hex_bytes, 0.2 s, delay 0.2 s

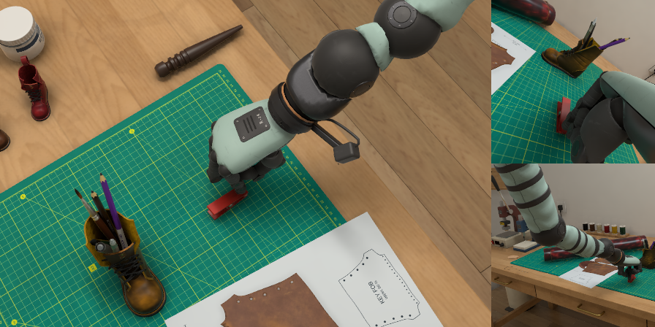R -70 912 397, -17 98 -6, -92 -18 -34, 0, tips 21 44 80, 20 45 124, 5 44 75, -11 40 66, -27 38 60. Camera 938, -6 90 42, 100 7 0

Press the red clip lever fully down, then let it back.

7FE830769800800800FFF80080080080081D80F800800800800800800800800800
